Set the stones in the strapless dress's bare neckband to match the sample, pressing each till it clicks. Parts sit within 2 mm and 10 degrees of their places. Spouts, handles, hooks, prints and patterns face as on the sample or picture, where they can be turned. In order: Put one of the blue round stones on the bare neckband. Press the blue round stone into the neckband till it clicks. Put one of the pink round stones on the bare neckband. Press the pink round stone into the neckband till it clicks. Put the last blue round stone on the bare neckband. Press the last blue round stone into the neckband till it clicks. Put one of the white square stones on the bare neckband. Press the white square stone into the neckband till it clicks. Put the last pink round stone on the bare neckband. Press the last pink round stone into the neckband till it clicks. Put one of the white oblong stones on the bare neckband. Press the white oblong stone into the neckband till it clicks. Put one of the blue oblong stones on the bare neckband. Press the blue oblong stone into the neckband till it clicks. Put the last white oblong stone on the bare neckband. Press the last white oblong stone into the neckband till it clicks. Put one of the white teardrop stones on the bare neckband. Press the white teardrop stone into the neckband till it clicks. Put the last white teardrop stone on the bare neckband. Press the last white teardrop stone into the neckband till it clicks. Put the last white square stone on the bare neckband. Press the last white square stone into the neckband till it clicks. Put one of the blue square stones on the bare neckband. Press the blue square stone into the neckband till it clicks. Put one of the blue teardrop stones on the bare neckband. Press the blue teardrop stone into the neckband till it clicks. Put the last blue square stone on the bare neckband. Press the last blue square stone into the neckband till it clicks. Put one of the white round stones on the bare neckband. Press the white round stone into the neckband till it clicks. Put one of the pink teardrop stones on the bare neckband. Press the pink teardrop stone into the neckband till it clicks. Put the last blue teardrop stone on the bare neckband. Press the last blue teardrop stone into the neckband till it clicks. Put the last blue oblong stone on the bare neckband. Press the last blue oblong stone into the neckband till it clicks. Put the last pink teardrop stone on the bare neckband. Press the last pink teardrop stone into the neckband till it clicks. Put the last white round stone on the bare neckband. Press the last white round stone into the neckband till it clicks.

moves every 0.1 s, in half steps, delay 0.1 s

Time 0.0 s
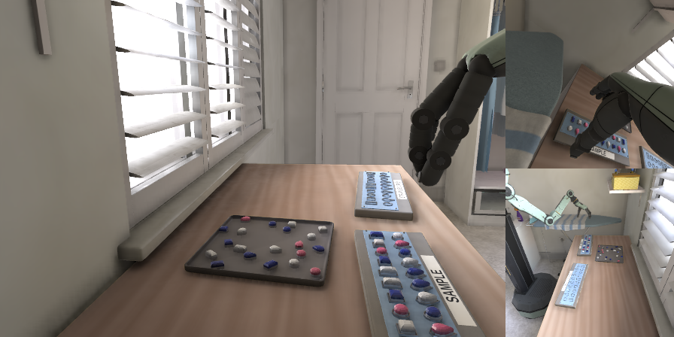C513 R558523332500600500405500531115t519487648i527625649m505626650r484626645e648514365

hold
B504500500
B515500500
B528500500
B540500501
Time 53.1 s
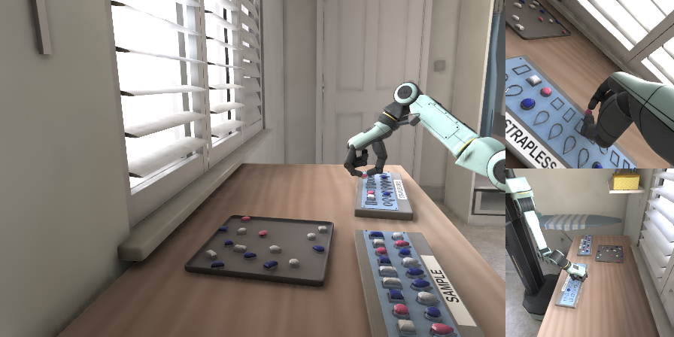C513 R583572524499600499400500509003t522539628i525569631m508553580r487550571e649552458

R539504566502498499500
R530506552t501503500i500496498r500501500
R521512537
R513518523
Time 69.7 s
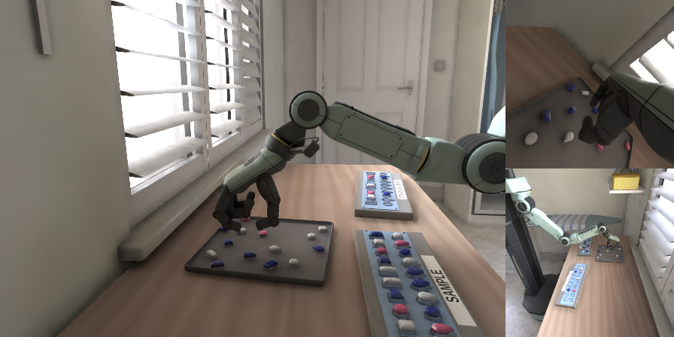C513 R492574420501600501400501494014t523533629i523579630m508552590r487548580e604539419

R446518443499494503500
R456522456499494503500
R470528472
R482528484
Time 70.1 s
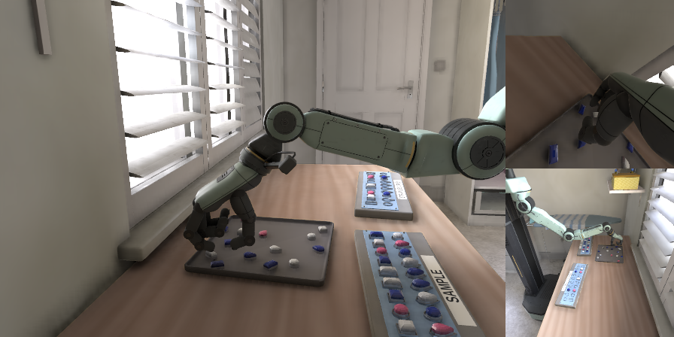C513 R483578410501600500401501490014t523533629i523579630m508552590r487548580e598533416

R493520494
hold
hold
hold
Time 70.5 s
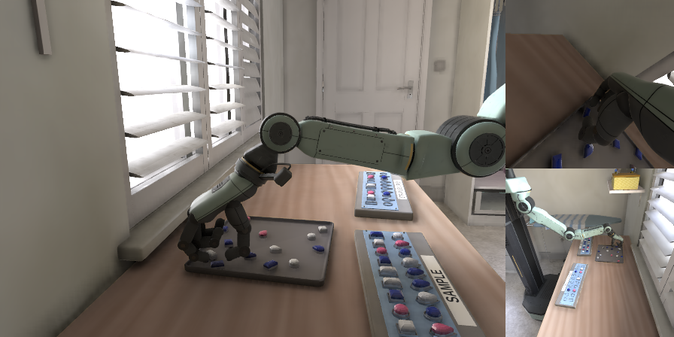C513 R482581408500600500400500490014t523533629i523579630m508552590r487548580e596532415

hold
hold
R497506499500512500500t500499500i500497501
R496512495500524500500t499501500i500496501
R498512495501518502500i501495500
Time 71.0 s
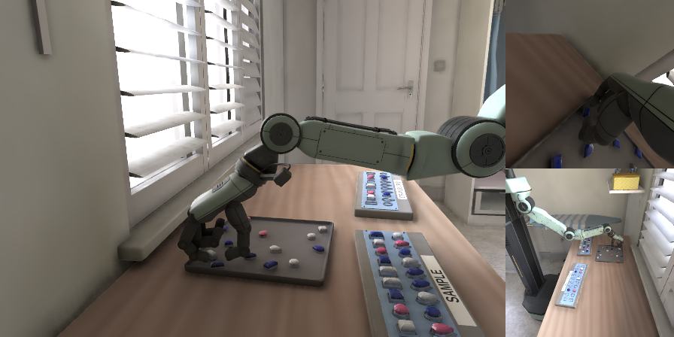C513 R481582408500600500400500496013t522533629i523578631m508552590r487548580e597532413

R501508497t500504500i501494500
Rt500504500i500494500
Rt500504500i500495500
Rt500501499i500498499m500500499
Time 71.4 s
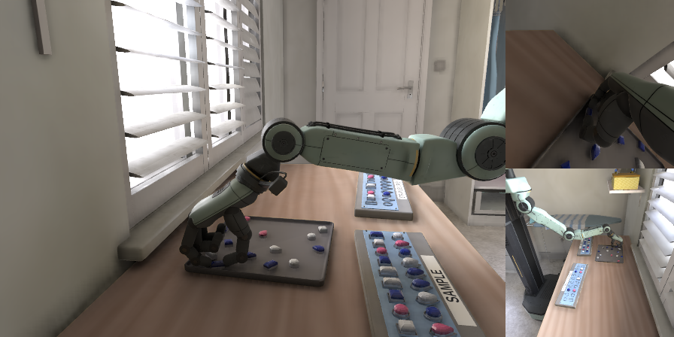C513 R481584408499600500400499502008t522535629i524573631m508552590r487548580e597533413

Rt501502498i501497497m500500497r500500497
Rm500499496r500500496
Rt500504499i501495498m500500496
Rm500500496r500500496
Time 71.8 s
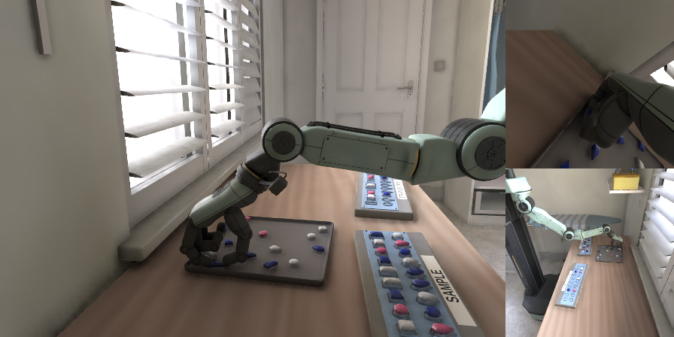C513 R481584408500600500400500502008t523536629i524573631m508552586r487548577e597533413

hold
R500494500m500500496r500501497
R500488500
R500484500
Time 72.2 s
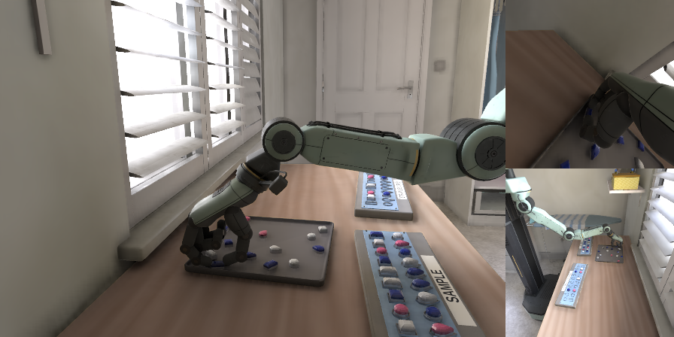C513 R481583408500600500400500502008t522535629i524573632m508552583r487549573e597533413

R501480502m500501499r500501498
R510472507
R520466515499502498500
R537470529499504498500
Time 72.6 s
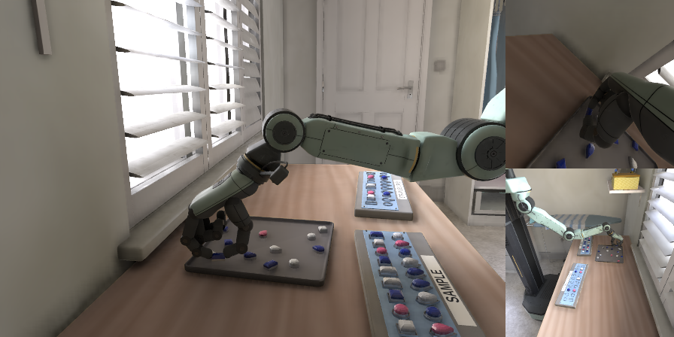C513 R482578409499600500400499502008t522535630i524573631m508553580r487550571e598533413

R551476541500506500500
R570484552500508500500
R583490562501508497500
R586498564501508497500
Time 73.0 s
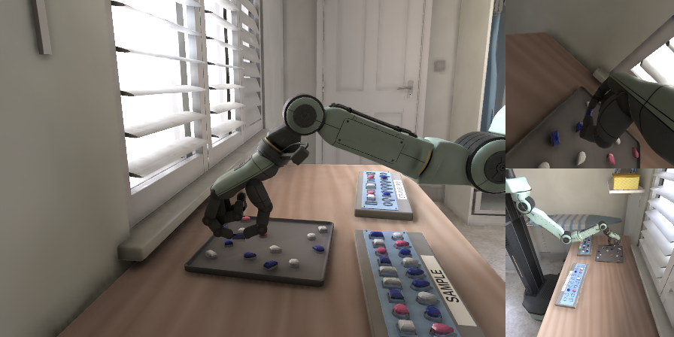C513 R495573419499600500400499507008t522535630i524573631m508553580r487550571e610544417

R587500566499508498500
R587502566499508498500
R587502566501508497500
R587502566501510497500
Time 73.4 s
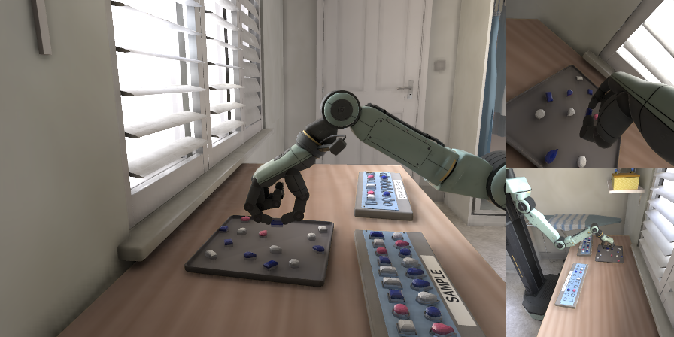C513 R512572431499600500401499512008t522535630i524573631m508553580r487550571e621551421

R587500566499510498500
R587500566499508498500
R587502566501508497500
R585502567501508497500
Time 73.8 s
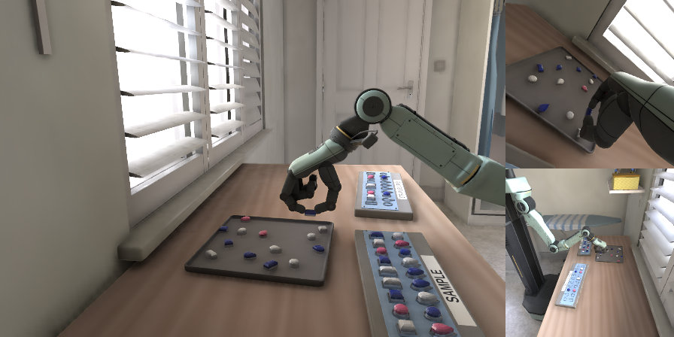C513 R534572448499600500402499520008t522535630i524573631m508553580r487550571e638559425

R587502566501508497500
R587502566501510497500
R587502566499510498500
R584500565499508498500
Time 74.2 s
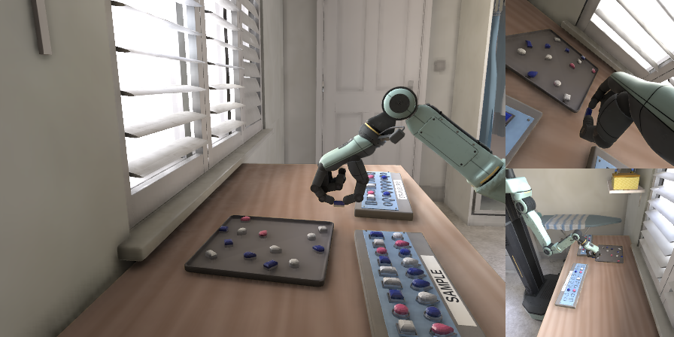C513 R550572460499600500403499526008t522535630i524573631m508553580r487550571e646561425

R580500561501508497500
R567504551501506497500
R552508542501506497500
R535516530
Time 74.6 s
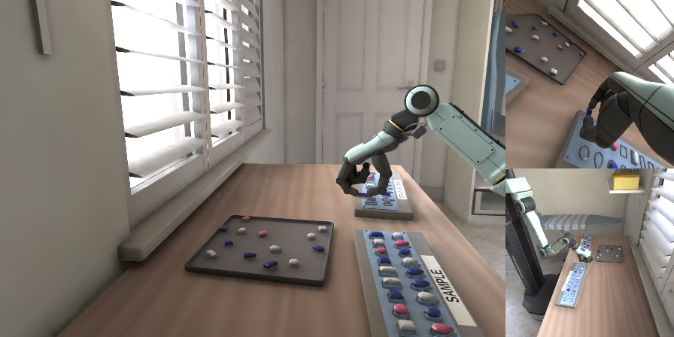C513 R567573473499600500405499531008t522535630i524573631m508553580r487550571e655563426

R523520518500502500500
hold
R503504501
hold
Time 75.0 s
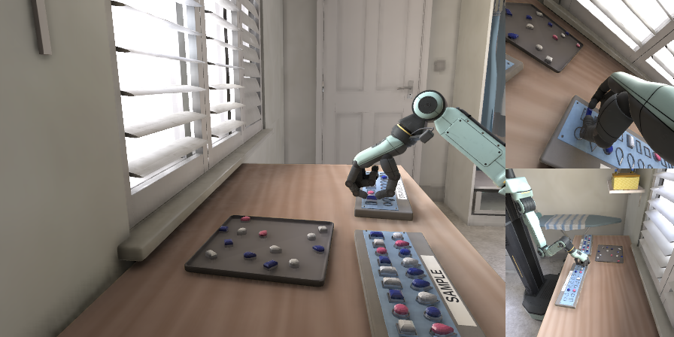C513 R573576477499600500406500533008t522535630i524573631m508553580r487550571e659564425

hold
R500508500t500502499i500498499
R500516500t499500500i500499500
Rt500499500i500501500
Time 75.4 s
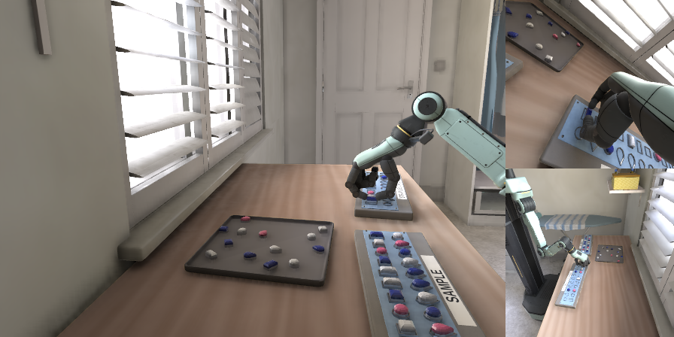C513 R573577477500600500406500533008t522535630i524573631m508553580r487550571e659564424

R500500500
R500492500t500498500i500502500
R500484500t500498500i500502500
R500486500t500499500i499504500m500500504r500499503
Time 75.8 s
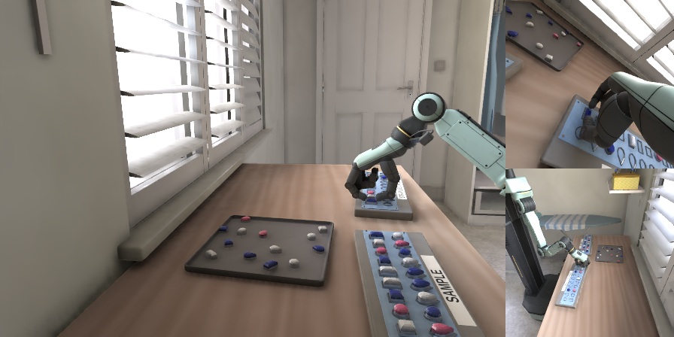C513 R573577477500600500406500533011t522534630i524574632m508553580r487550571e659564424

Rt500502499i499502499m500499506r500499506
Ri500501499m500500507r500499506
Rt500503499m500500505r500499505
R498500501r500500503
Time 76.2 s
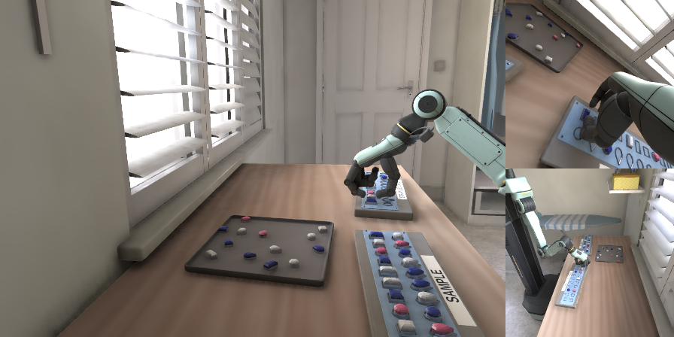C513 R573575477500600500406500533010t522535629i524577631m508553588r487549577e659564425

R485502505m500500502r500500502
R471506509
R479520507r500500501
R496534502
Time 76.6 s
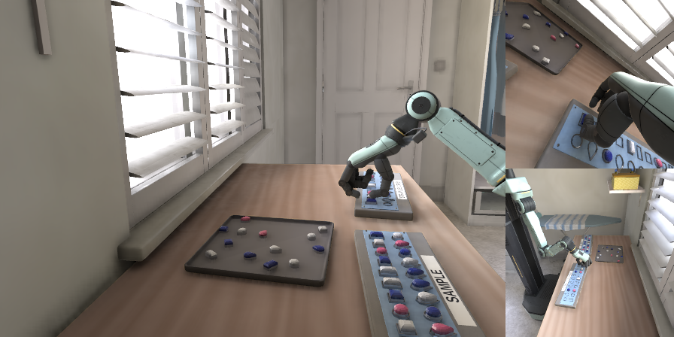C513 R569576479500600500406500533009t522536628i524577631m508552589r487549579e656563426

R505544498
R504554498
R500552500t501497505
Rt501495508
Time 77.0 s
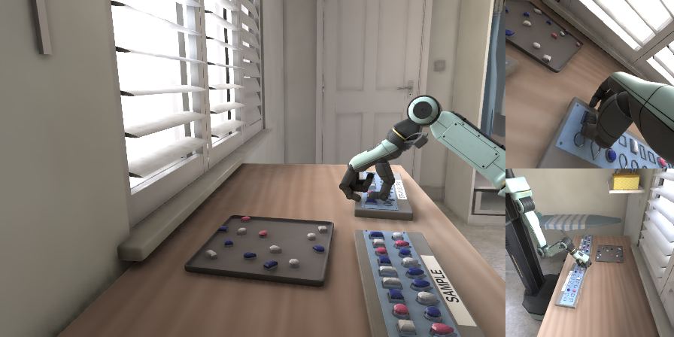C513 R570579478499600500406499533005t522540621i524577631m508553589r487549580e658564425

Rt501494510
Rt501493511
R496542502t501489512i500503500
R496516500t500486513i499503500
R496488500t500485514
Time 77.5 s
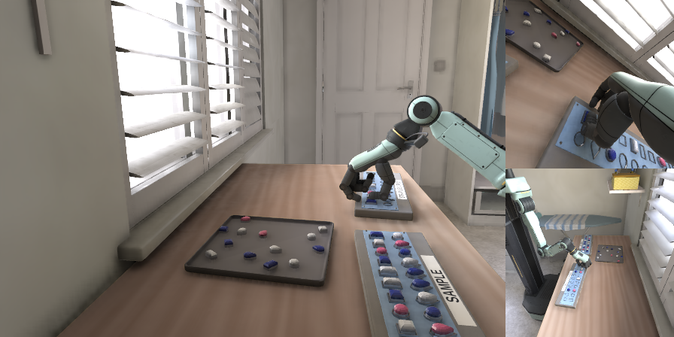C513 R570578478500600500406499533006t522540623i524578631m508553589r487549580e657564426

R490480493500502500500t500484512
R484478483500504500500t501487508
R468482473498508501500
R447488465499510503500t500504496
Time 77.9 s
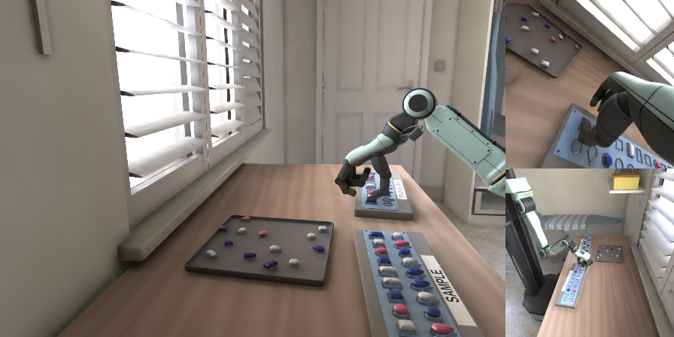C513 R567573476501600499406501535023t523524636i523579631m508553589r487549580e653563427

R430496457499514503500t499509493
R420500448497516503500t499509493
R415500444496516502500
R415498444496516502500
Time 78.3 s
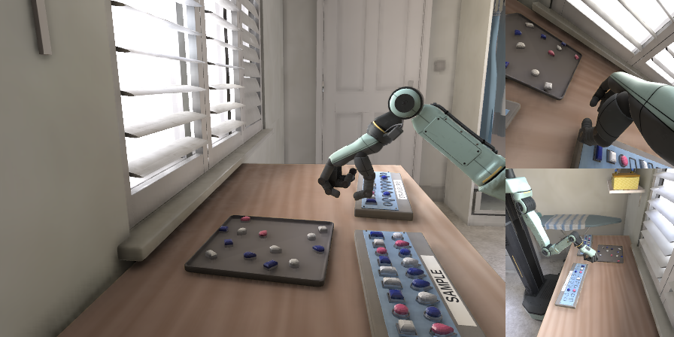C513 R553573468499600498410500544016t522531630i523579631m508553589r487549580e647562426

R414500446497516503500
R414500446497518503500
R415500444497518503500
R415500444498516505500
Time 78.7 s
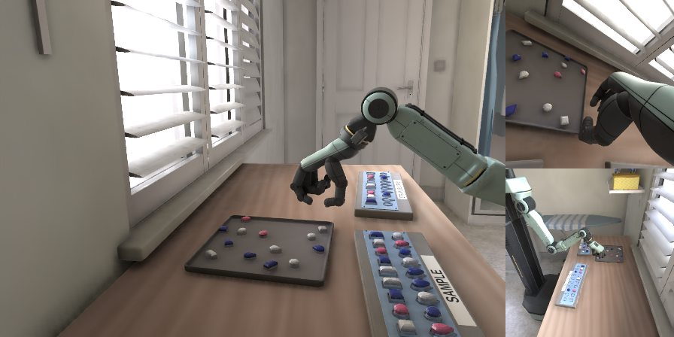C513 R534573455498600495417501555014t522533629i523579631m508553589r487549580e635558424

R416500446498516505500
R416500446497516503500
R416500446497516503500
R416500446497516503500
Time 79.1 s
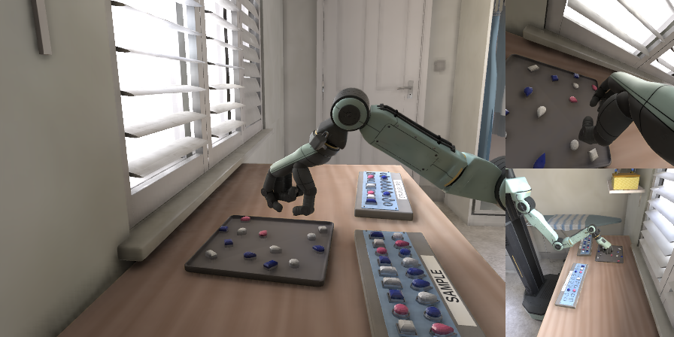C513 R513573441495600494426500567014t522533629i523579631m508553589r487549580e617549418

R416502446497518503500
R416506446498518505500
R420510448498516505500
R426514452498514505500
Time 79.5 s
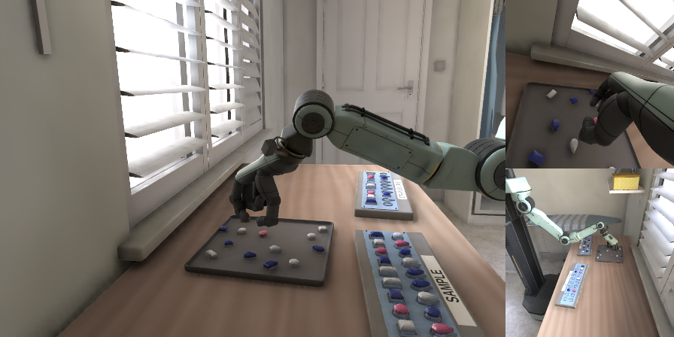C513 R494574429492599493435500576014t522533629i523579631m508553589r487549580e603538412

R436518461497512503500
R448524467499510503500
R464528479499508503500
R478530486499504503500
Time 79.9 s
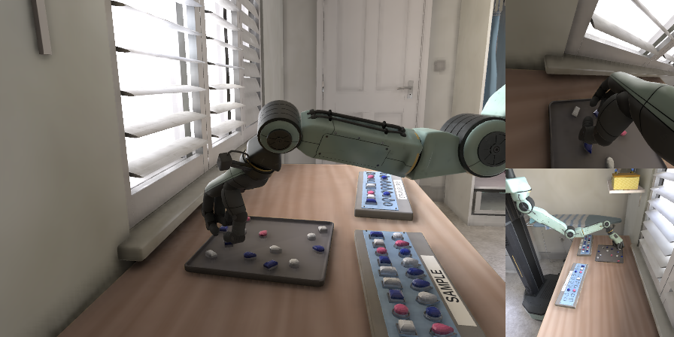C513 R481578420490599492442500581014t522533629i523579631m508553589r487549580e593527408

R489520496
R498508501
R501502502
hold
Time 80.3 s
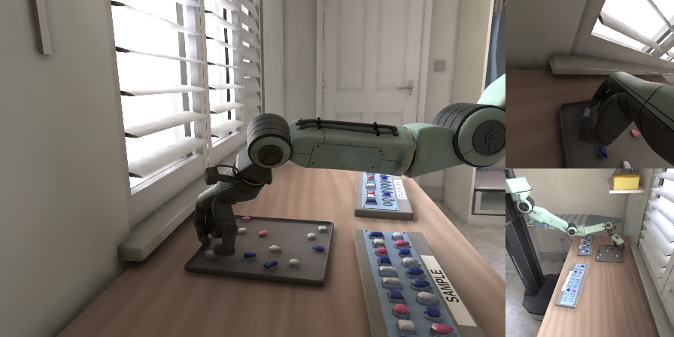C513 R478581419489599492443500582014t522533629i523579631m508553589r487549580e592526407

hold
R498502501506502493500
R494502501510502484500
R490500498511500482500
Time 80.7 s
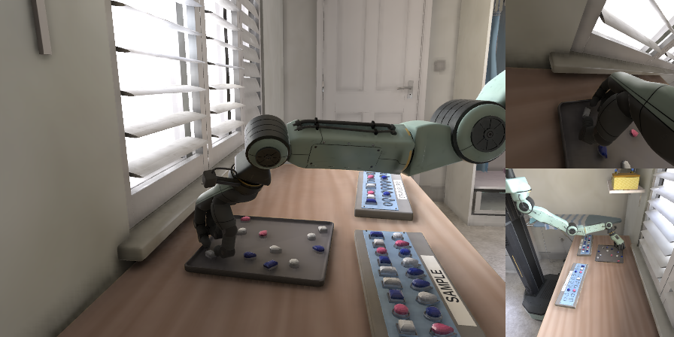C513 R478582419494600496444500583014t522533629i523579631m508553589r487549580e588520406

R495502498509500487500
R499502498
R504502498
R505502496
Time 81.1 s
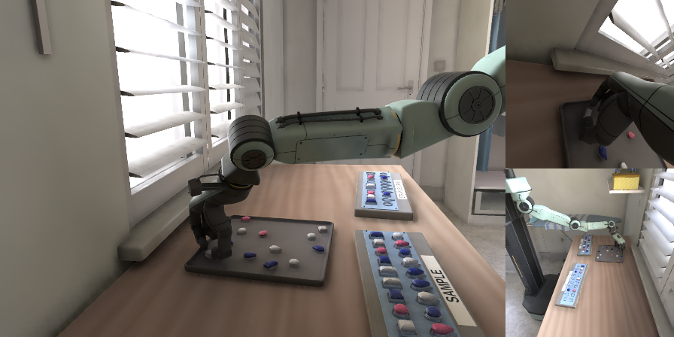C513 R478583419500600500444500583014t522533629i523579631m508553589r487549580e583513404

R505502491
R508500488
R508500490
R506500493
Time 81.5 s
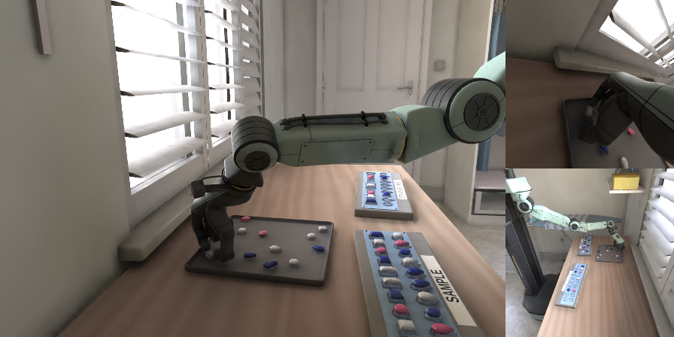C513 R479583417500600500444500583014t522533629i523580631m508553589r487549580e585516403

R503498497
hold
R500494504
R500492509
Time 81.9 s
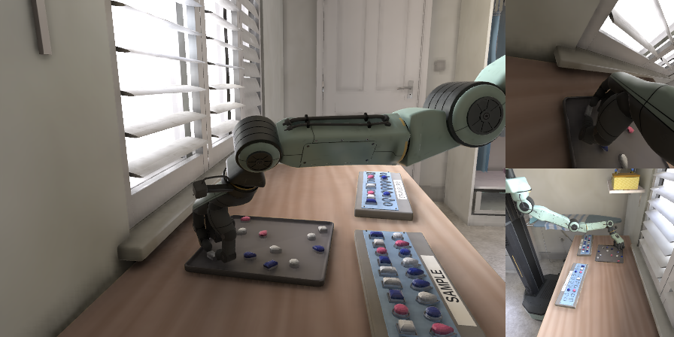C513 R480582417500600500444500583014t522533629i523580631m508553589r487549580e586517403

R500494509
hold
hold
R498506501t500497500i500499500
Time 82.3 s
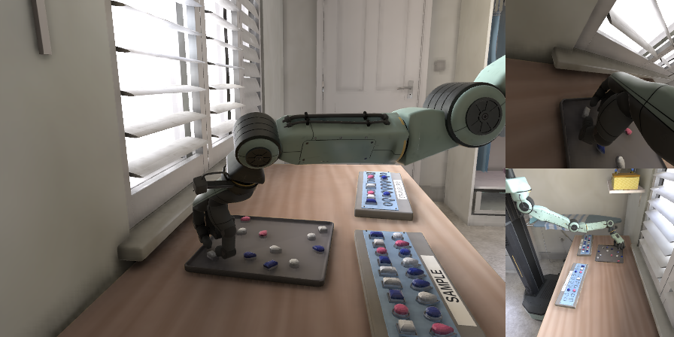C513 R480581418500600500444500583014t522533629i523580631m508553589r487549580e586517404

R495512502t500501500i500496500
R495510502i501495500
R498508501t501504500i501495500
Rt501504500i501495500
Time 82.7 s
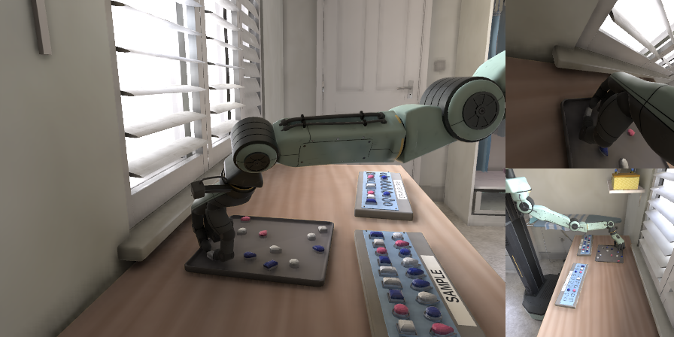C513 R479584418500600500444500583011t522534629i524575631m508553589r487549580e584515404

Rt500504499i500495500
Rt500499499i500499499
Rt500501498i500498498m500500498r500500498
Rm500499496r500500496
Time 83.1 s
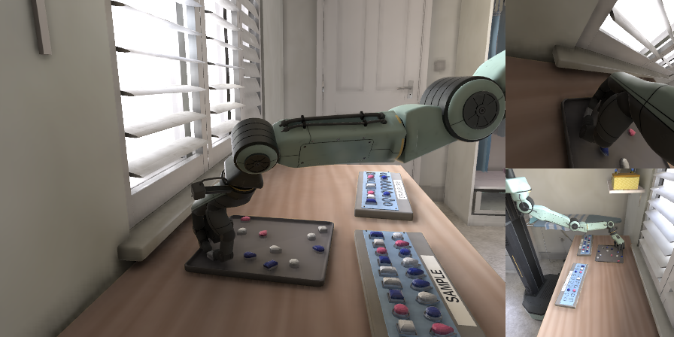C513 R479584418500600500444500583009t522535629i524573631m508553589r487549580e584515404

Rt500503499i500497499
Rm500500496r500500496
Rm500500496r500500497
R500494500m500500496r500500497
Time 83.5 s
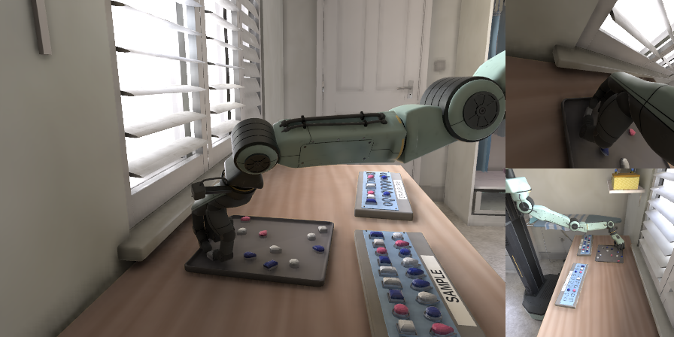C513 R479584418500600500444500583008t522536629i524573631m508552584r487549574e584515404

R500488500m500500497r500501497
R500482500
R503480503
R509474509500498500500
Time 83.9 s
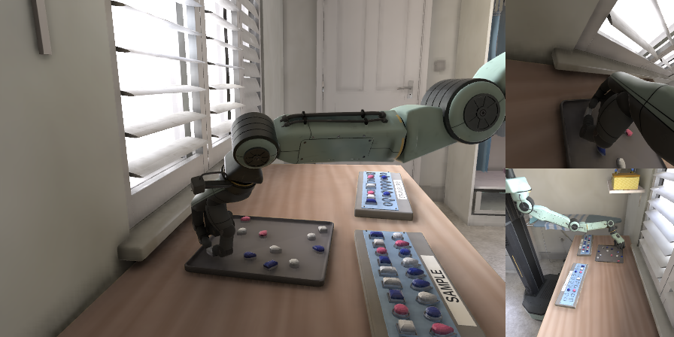C513 R479580418500600500444500583008t522536629i524573631m508552581r487550571e585516404

R517468519500496500500
R528470529500494500500
R541478537500494500500
R552486547500492500500
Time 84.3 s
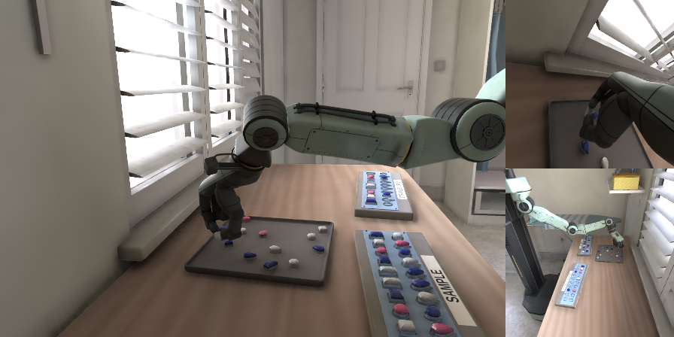C513 R484575423500600500441500581008t522536629i524574631m508552581r487550571e590523406

R559492557499490498500
R566496563499490498500
R571498569499488498500
R577500573499488498500
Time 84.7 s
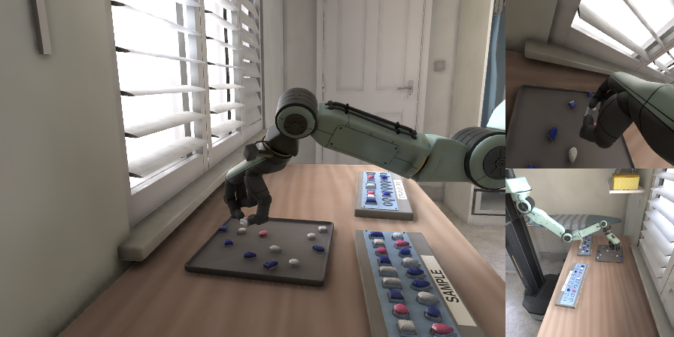C513 R497573435499600500435500576008t522536629i524574631m508552581r487550571e602537413

R578500575500488500500
R578502575502486499500
R577502573501486497500
R577500573499488498500
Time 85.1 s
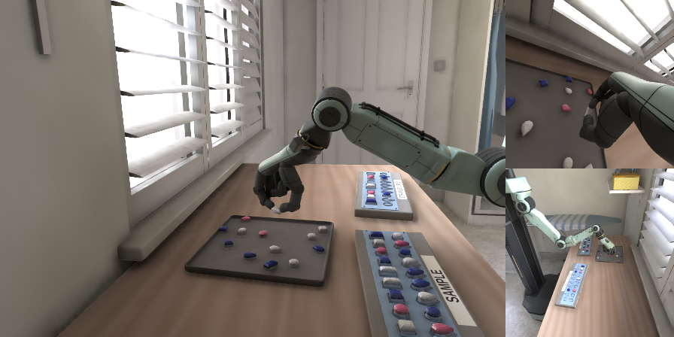C513 R516573454500600500426499568008t522536629i524574631m508552581r487550571e619550423

R575500574499488498500
R575502574499488498500
R577502573500488500500
R577500573500488500500
